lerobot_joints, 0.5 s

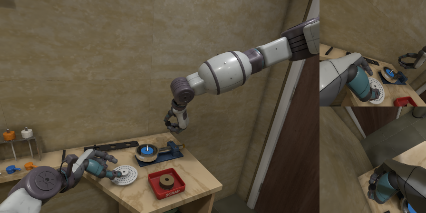R joints 94 55 -115 107 51 -64 -133, 691 -341 116, 82 6 -58, -50 -43 -75, 18, tips 22 39 153, 34 77 154, 9 78 154. L joints 19 30 -32 99 76 -35 19, 583 -12 55, -13 -86 -50, -98 17 -4, 32, tips 21 -22 153, 21 -94 155, 9 -54 92. Torso joints 560. Base. Camera 98 157 476, 76 -56 -33, -57 -82 6
{"right_j1.pos": 94.1, "right_j2.pos": 54.8, "right_j3.pos": -115.5, "right_j4.pos": 106.5, "right_j5.pos": 50.9, "right_j6.pos": -64.1, "right_j7.pos": -133.0, "right_grip.pos": 15, "right_thumb_x.pos": 22.1, "right_thumb_y.pos": 38.7, "right_thumb_z.pos": 152.7, "right_index_x.pos": 33.6, "right_index_y.pos": 77.0, "right_index_z.pos": 154.4, "right_middle_x.pos": 9.2, "right_middle_y.pos": 77.8, "right_middle_z.pos": 154.0, "left_j1.pos": 19.2, "left_j2.pos": 29.5, "left_j3.pos": -32.3, "left_j4.pos": 99.2, "left_j5.pos": 75.8, "left_j6.pos": -34.6, "left_j7.pos": 19.1, "left_grip.pos": 27, "left_thumb_x.pos": 21.4, "left_thumb_y.pos": -21.8, "left_thumb_z.pos": 153.2, "left_index_x.pos": 21.4, "left_index_y.pos": -94.0, "left_index_z.pos": 154.8, "left_middle_x.pos": 8.9, "left_middle_y.pos": -54.4, "left_middle_z.pos": 92.4, "t1.pos": 560.2, "forward.pos": 0.0, "left.pos": 0.0, "turn_left.pos": 0.0}

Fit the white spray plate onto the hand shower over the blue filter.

{"right_j1.pos": 94.1, "right_j2.pos": 54.9, "right_j3.pos": -115.5, "right_j4.pos": 106.5, "right_j5.pos": 50.9, "right_j6.pos": -64.1, "right_j7.pos": -133.0, "right_grip.pos": 3, "right_thumb_x.pos": 23.1, "right_thumb_y.pos": 51.8, "right_thumb_z.pos": 149.1, "right_index_x.pos": 32.3, "right_index_y.pos": 70.5, "right_index_z.pos": 152.4, "right_middle_x.pos": 9.0, "right_middle_y.pos": 70.2, "right_middle_z.pos": 151.1, "left_j1.pos": 19.1, "left_j2.pos": 26.5, "left_j3.pos": -34.0, "left_j4.pos": 95.4, "left_j5.pos": 75.8, "left_j6.pos": -32.6, "left_j7.pos": 15.7, "left_grip.pos": 24, "left_thumb_x.pos": 21.6, "left_thumb_y.pos": -23.8, "left_thumb_z.pos": 152.7, "left_index_x.pos": 21.8, "left_index_y.pos": -91.4, "left_index_z.pos": 154.5, "left_middle_x.pos": 8.9, "left_middle_y.pos": -54.4, "left_middle_z.pos": 93.4, "t1.pos": 560.2, "forward.pos": -0.1, "left.pos": 0.0, "turn_left.pos": 0.0}
